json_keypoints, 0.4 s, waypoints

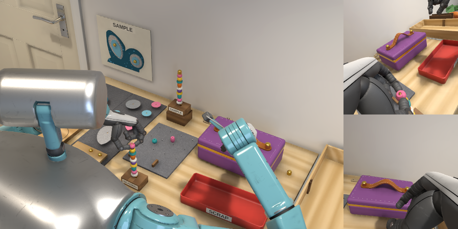R 512 -216 221, 17 47 -87, 94 -34 0, 13, tips 15 27 124, 16 67 126, 6 44 74. L 427 57 147, -17 -39 -91, -91 42 -1, 5, tips 18 -32 106, 18 -60 108, 6 -44 67. Base. Camera -341 -551 1026, 68 41 -61, 52 -85 0
{"right": {"points": [491.7, -272.8, 324.9, 496.9, -210.7, 221.0, 528.1, -222.0, 221.1], "thumb": [15.2, 27.2, 124.3], "index": [15.5, 67.0, 125.6], "middle": [6.3, 43.7, 73.9]}, "left": {"points": [447.7, 103.4, 256.2, 415.7, 62.3, 147.4, 438.4, 51.8, 147.6], "thumb": [17.9, -32.0, 106.3], "index": [18.0, -60.2, 108.1], "middle": [6.4, -43.8, 67.4]}, "base": [0.0, 0.0, 0.000]}

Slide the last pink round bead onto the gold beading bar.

{"right": {"points": [491.7, -272.9, 324.8, 496.9, -210.7, 221.0, 528.1, -222.1, 221.1], "thumb": [15.4, 27.0, 124.3], "index": [15.4, 67.0, 125.6], "middle": [6.2, 43.8, 74.1]}, "left": {"points": [448.9, 104.0, 253.3, 414.8, 63.0, 144.9, 439.9, 51.4, 145.0], "thumb": [17.9, -29.5, 106.7], "index": [18.0, -61.2, 108.1], "middle": [6.8, -43.9, 67.4]}, "base": [0.0, 0.4, 0.000]}
